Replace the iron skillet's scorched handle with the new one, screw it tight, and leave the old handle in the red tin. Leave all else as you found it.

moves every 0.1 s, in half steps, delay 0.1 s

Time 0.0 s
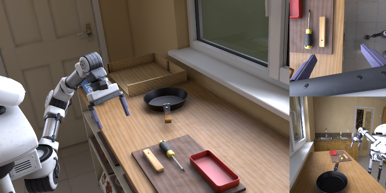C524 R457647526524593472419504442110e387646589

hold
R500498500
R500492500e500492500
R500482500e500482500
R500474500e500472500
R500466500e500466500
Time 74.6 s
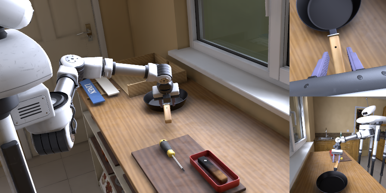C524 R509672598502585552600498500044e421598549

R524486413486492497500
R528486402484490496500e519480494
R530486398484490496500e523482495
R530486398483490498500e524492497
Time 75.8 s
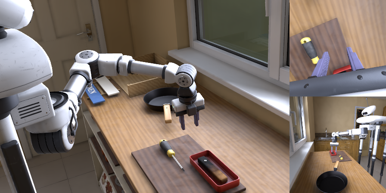C524 R526667536501598521597494522044e438595547

R528518399482490499500
R527518403485490499493
R525524411485490499500
R522532421485492499500
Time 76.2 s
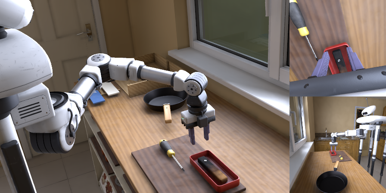C524 R532672512500600508595497531044e448599545

R515534442488494501500
R509528462493496501500
R505516482496498500493
R501504494
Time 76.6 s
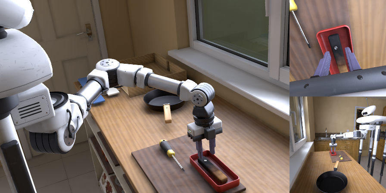C524 R535678500500600501594500535030e456605543

R500500500498500499493
hold
hold
hold
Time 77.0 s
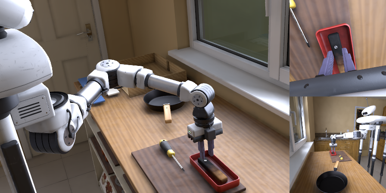C524 R535679500500600500594500535023e456605544

R496512503502500501496
R493524505502500501495
R493526505
R495520504
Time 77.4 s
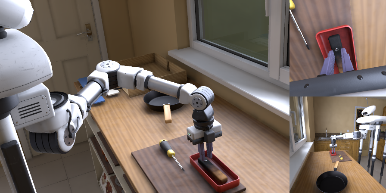C524 R534682501500600500594500535018e455606544

R499514502
R500512500
hold
hold
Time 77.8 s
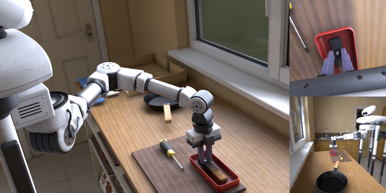C524 R534685501500600500594500535018e455608544

R500504500500500500482
hold
hold
hold
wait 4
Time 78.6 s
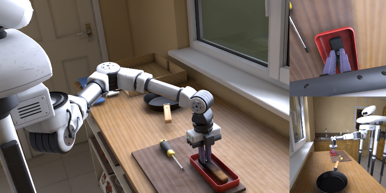C524 R534685501500600500594500535008e455608544

hold
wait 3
R500482500
R498462504500498500500
R496456516500494500500e481484506
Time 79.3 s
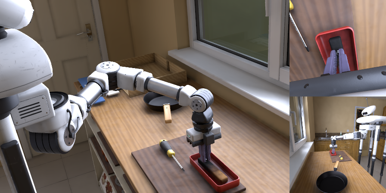C524 R534683501500600500594500535008e455607544

R491462529500488500500
R488470551500480500500
R484476567500472500500
R480474583500466500500
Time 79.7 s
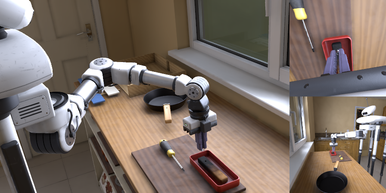C524 R532675508500600500590500544008e450604545

R476470594500462500500
R476470599500460500500
R475472600500458500500
R475474600500458500500
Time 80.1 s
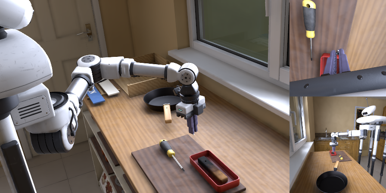C524 R527668530500600500571500570008e439600548

R477478601500460500500
R476484603500460500500e473500504
R474490602502458501500e478504504
R473496604502458501500
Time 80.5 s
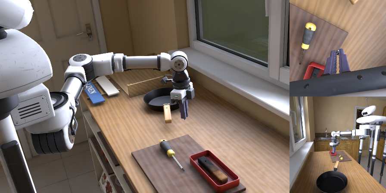C524 R522664553500600500546500589008e431599549

R476500603500458500500
R475508605500458500500
R475512605500460500500
R476514603501460498500
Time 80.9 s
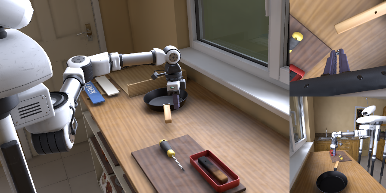C524 R516664575500600500516500599008e429600549

R475516600503460499500
R477520597502462501500
R480524587500464500500
R485526565500472500500
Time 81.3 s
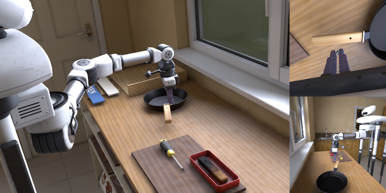C524 R511668597500600500486500599008e433604550

R492522544503480499500
R497512523
R499504506500498500500
hold
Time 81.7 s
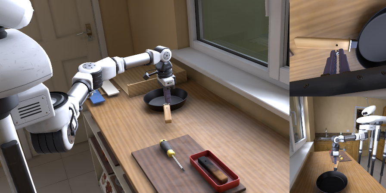C524 R509672605500600501474499597008e437608549

R501500498500500500500
hold
R498502499
R492508498
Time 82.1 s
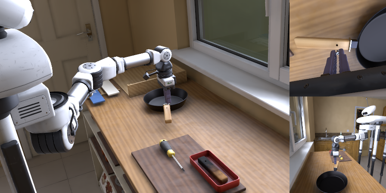C524 R509672605500600501474499597008e437608549

R487512495
R490514497
R496512500
R500512500
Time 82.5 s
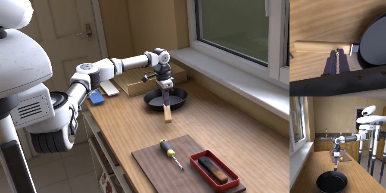C524 R507674604500600501474499597008e434608550

R500510500
R500510500
R500510500
hold
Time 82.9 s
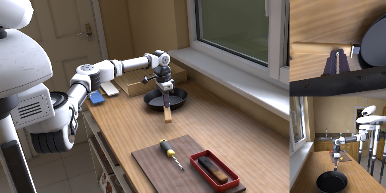C524 R507676604500600500474500597008e434609550

hold
hold
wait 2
R500500500500520500500
R500502500500558500500
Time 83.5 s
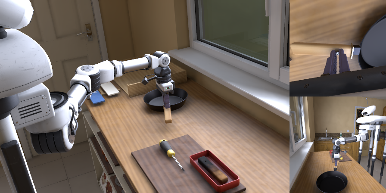C524 R507677604500600500474500597008e434610550

R500502500501584498500
R500504500503592499500
R500504500503594499500
R500506500502594501500
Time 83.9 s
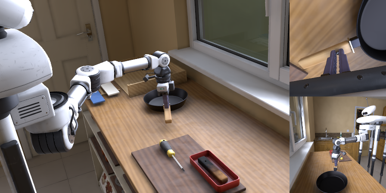C524 R507677604500600500520500598008e434611550

R500504500502594501500
R500504500503594499500
R500504500503592499500
R502502501503592499500
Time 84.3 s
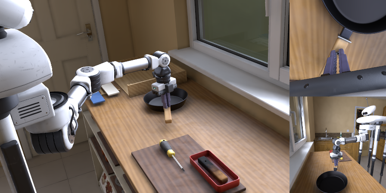C524 R507677604500600500584500554008e434612550

R502502501502594501500
R502502501502594501500
R502504501503594499500
R500502500503594499500
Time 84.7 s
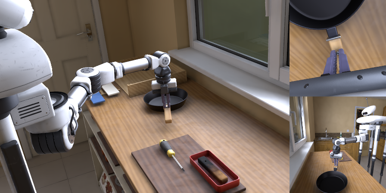C524 R507677604500600500600500495008e434612550

R500502500503594499500
R502502501501592498500
R502504501500592500500
R502502501502594501500
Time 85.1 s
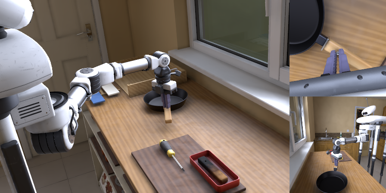C524 R507677604500600500573500431008e434613550

R502502501503594499500
R500502500503594499500
R500502500503594499500
R500502500502594501500
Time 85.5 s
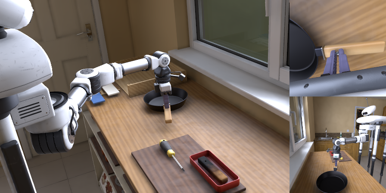C524 R507677604500600500511500401008e434613550

R500502500502592501500
R500502500503592499500
R500502500503594499500
R500500500502594501500
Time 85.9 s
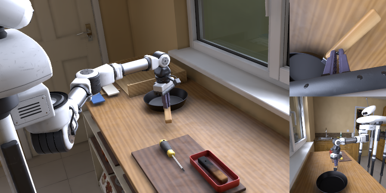C524 R507678604500600500444500417008e434614550

R500502500502594501500
R500502500502594501500
R500502500502592501500
R500502500502592501500
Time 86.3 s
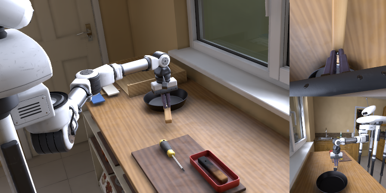C524 R507678604500600500403500475008e434614550

R500502500502594501500
R500502500502594501500
R500502500500578500511
R500502500500542500500
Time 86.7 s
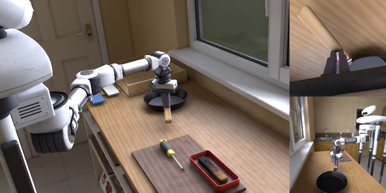C524 R507678604500600500414500551008e434615550

hold
R500500500
hold
hold
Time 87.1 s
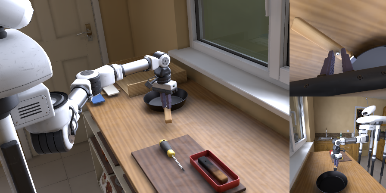C524 R507678604500600500425500567017e434615550

R500498500
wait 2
R500480500
R500462496498498499503
R499458481495492497500
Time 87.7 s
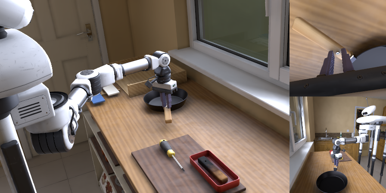C524 R507676604500600500425500566019e434614550

R496466466488486496510
R493476451480480496500
R491484436472472494508
R490486417464464494500
